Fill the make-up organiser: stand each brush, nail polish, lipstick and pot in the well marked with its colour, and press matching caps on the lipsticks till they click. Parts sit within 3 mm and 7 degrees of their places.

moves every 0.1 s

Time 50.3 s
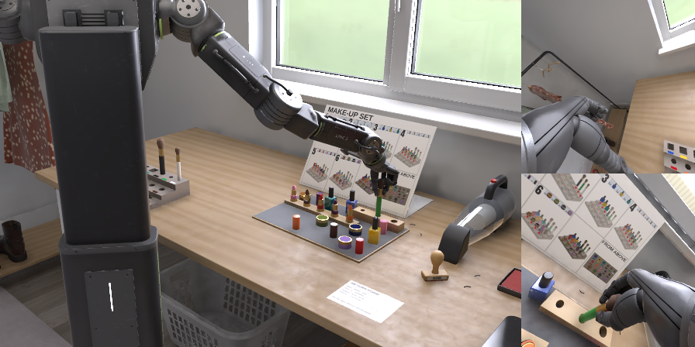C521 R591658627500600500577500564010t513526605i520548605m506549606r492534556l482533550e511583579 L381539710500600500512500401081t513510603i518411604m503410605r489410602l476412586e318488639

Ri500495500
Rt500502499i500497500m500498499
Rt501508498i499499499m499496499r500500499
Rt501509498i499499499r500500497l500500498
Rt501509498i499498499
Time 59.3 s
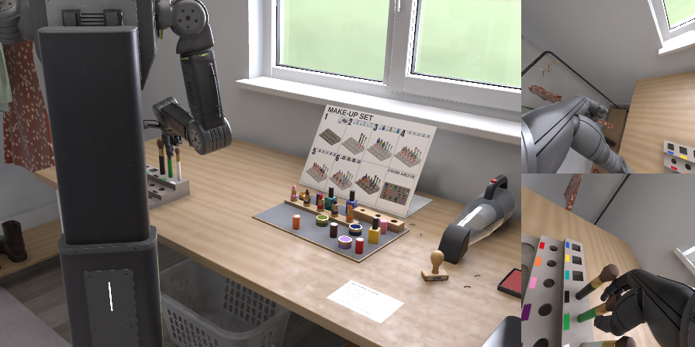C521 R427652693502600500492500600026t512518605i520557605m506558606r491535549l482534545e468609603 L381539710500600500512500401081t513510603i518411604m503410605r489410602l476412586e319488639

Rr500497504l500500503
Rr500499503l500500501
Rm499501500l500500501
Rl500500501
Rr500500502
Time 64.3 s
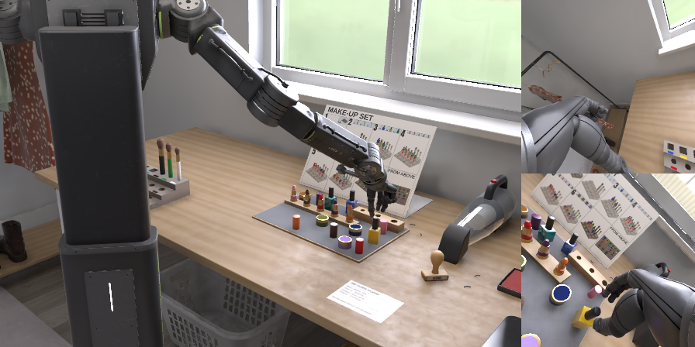C521 R583660597500600500565500576033t512517605i520562605m505563606r491533556l482533550e507576561 L381539710500600500512500401081t513510603i518411604m503410605r489410602l476412586e318488639

hold
hold
hold
R498500500
R497500500
hold
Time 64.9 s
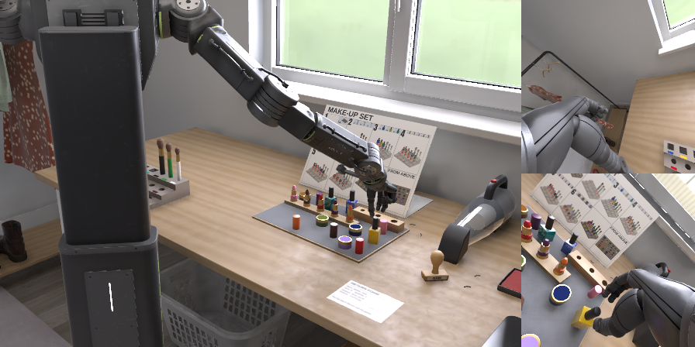C521 R583660597500600500565500576033t512517605i520562605m505563606r491533556l482533550e507576561 L381539710500600500512500401081t513510603i518411604m503410605r489410602l476412586e318488639

hold
hold
R498509499t501501500m500499500
R498517499t501506499i500498500m500497499r500501499
R497523499t500503500m500497500r500501500
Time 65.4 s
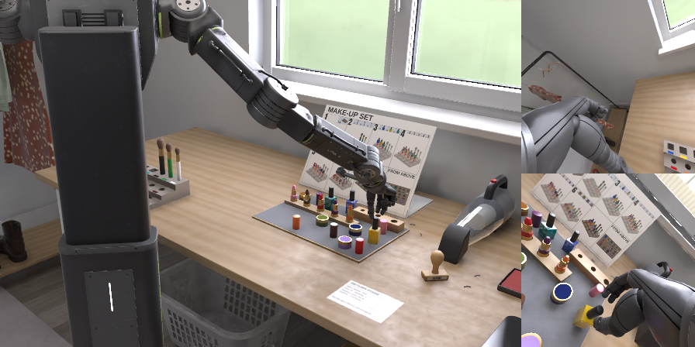C521 R583663597500600500565500576028t513519604i520561605m505561605r491534555l482533550e507577563 L381539710500600500512500401081t513510603i518411604m503410605r489410602l476412586e318488639

R497522499t500503499i500499500m500498499
R496516499t500507499i500497500m500497499r500500499l501500499
Rt500499500i500499500m500499500r500499500l501500500
Rm500500501
Rr500500501
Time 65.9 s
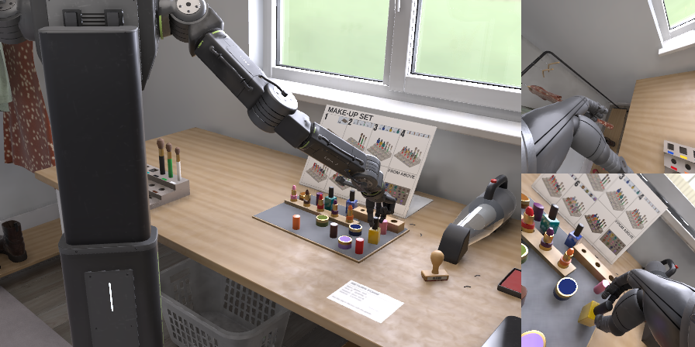C521 R583668597500600500565500576025t513521604i520559605m505559605r492533555l482533550e508582569 L382539710500600500512500401081t513510603i518411604m503410605r489410602l476412586e318488639

hold
hold
R497500500t500502500i500498500m500497500
R497501500t500505500i500496500m500495500
Ri500496500m500494500
R497500500t500504500i500496500m500494500
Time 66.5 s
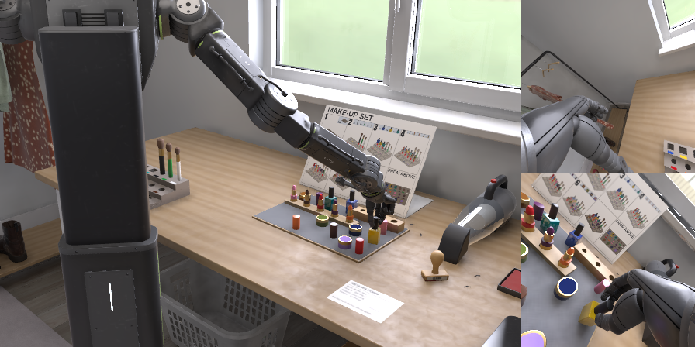C521 R583669597500600500565500576018t513524604i520555605m505554606r492534556l482533550e508582569 L381539710500600500512500401081t513510603i518411604m503410605r489410602l476412586e318488639

Rt500504500i500496500m500494500
Ri500496500m500494500
Rt500504500i500495500m500494499
Rt500499500i500495500m500499499
Ri500495500
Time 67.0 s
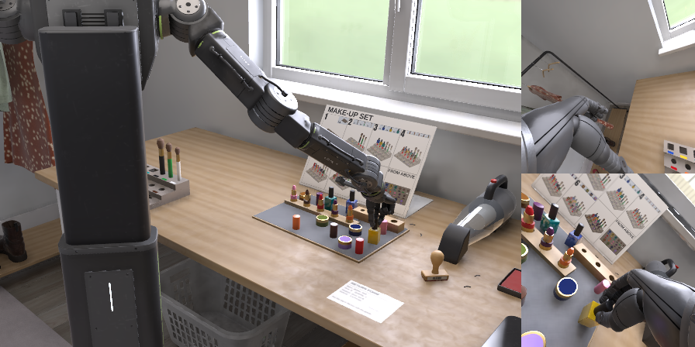C521 R583669597500600500565500576011t513526605i520549605m505549606r492534556l482533550e508582569 L381539710500600500512500401081t513510603i518411604m503410605r489410602l476412586e318488639

Ri500495500
Rt500505499i500499499m500498499
Rt501511498i499498499m500495499r500500498l500500499
Rt501509498i499500499m500497499l500500498
Ri499498499m500496499r500500497
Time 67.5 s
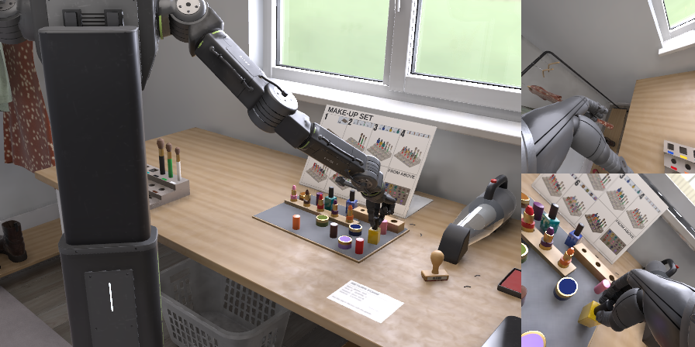C521 R583669597500600500565500576009t513527604i520549605m505549606r492534554l482533548e508582569 L381539710500600500512500401081t513510603i518411604m503410605r489410602l476412586e318488639

R497498500i499496499m500495498l501500498
R496489501r500500498l501500498
R492479505r500500498
R482470513500498500500
R470466524500495500500t500508498r500500498l500500498
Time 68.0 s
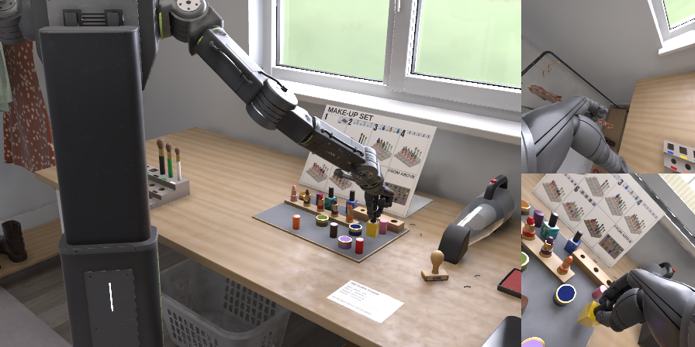C521 R581662600500600499565500576009t513527605i520548606m505548605r492534551l483533546e507578563 L382539710500600500512500401081t513510603i518411604m503410605r489410602l476412586e318488639

R457469535500493500500t500509497i499496498r500500498e506464472
R448473543501491501500t500510497m500495497r500500498e505472480
R443477548502490501500t500511497i499495498r500501498l500501499e499488488
R442480550502489501500t500510497l500501499e487510494
R443482551501489501500e477529501
